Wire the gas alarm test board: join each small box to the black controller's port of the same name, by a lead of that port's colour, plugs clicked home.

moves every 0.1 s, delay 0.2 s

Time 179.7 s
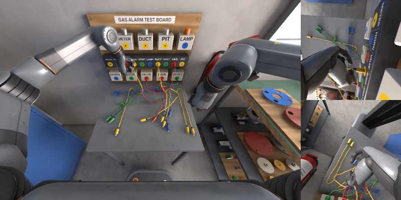C550 R548586322500561579490579439015t517525607i526568609m506544575r487540567e619527260 L473582376563553557533415541007t517470607i525437609m506456575r487460567e399549291 E500550

R467509509504468487500 L475491458501490504500
R467509510504467487500 L468494456501481508500
R468510510504467487500 L466496458500475509500
R469510510504468487500 L465498462500471508500
R468510510505468486500 L465500465499468505500
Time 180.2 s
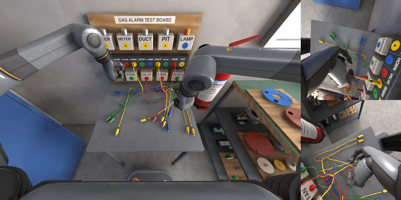C550 R528591328466559573545578457015t517524607i526568609m506544575r487540567e609530279 L460578355546556569531417546006t517470607i525437608m506456575r487460567e384542275 E500550

R467509511505467486500 L465501467499466501500
R467509511504468486500 L465501470498466497500
R467510511504468486500e474499521 L466501472498466494500
R466511511505467486500 L465502473497467491500
R466511511505468485500 L465502473497468488500
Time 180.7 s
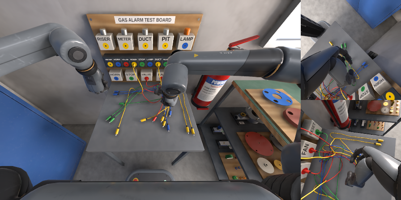C550 R509597333444567548578562503015t517524607i526568609m506544575r487540567e595531293 L439579337497559581499419559006t517470607i525437608m506456575r487460567e377534258 E500550

R465511511506469485500 L464502474497471486500
R464511511506469485500 L464502475497474485500
R464512511506469485500 L467502477497479485500
R463513511506469485500 L470502480498484487500e512480455
R462515511506470484500 L474502484499491492500
